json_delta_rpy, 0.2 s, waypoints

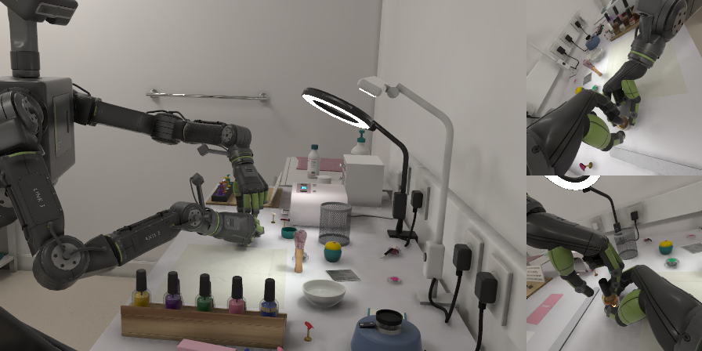R 555 -48 20, 25 78 -58, 97 -21 14, 24, tips 14 28 124, 23 67 126, 6 66 125, -10 43 56, -22 42 51. L 555 -33 55, 1 1 -100, -30 95 1, 29, tips 15 -25 125, 23 -70 126, 6 -68 125, -10 -40 66, -21 -39 60. Base. Camera 419 -1368 455, 13 97 -21, 99 -13 3

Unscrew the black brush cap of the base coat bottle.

{"right": {"position": {"x": 0.1, "y": 0.1, "z": -1.8}, "rotation": {"roll": -0.1, "pitch": 0.0, "yaw": 0.1}, "grip": 0.09, "thumb": {"thumb_x": 1.2, "thumb_y": 28.9, "thumb_z": -10.9}, "index": {"index_x": -1.4, "index_y": -19.6, "index_z": -6.8}, "middle": {"middle_x": -0.7, "middle_y": -11.4, "middle_z": -4.2}, "ring": {"ring_x": -0.1, "ring_y": 0.3, "ring_z": -0.2}, "little": {"little_x": 0.6, "little_y": -0.9, "little_z": 0.8}}, "left": {"position": {"x": 0.7, "y": -0.6, "z": -1.3}, "rotation": {"roll": -0.3, "pitch": 0.5, "yaw": -20.3}, "grip": 0.31, "thumb": {"thumb_x": -0.3, "thumb_y": 0.3, "thumb_z": 0.2}, "index": {"index_x": -0.2, "index_y": 0.7, "index_z": -0.2}, "middle": {"middle_x": 0.3, "middle_y": -1.7, "middle_z": 0.4}, "ring": {"ring_x": 0.0, "ring_y": -0.1, "ring_z": -0.1}, "little": {"little_x": -0.1, "little_y": 0.0, "little_z": -0.3}}}
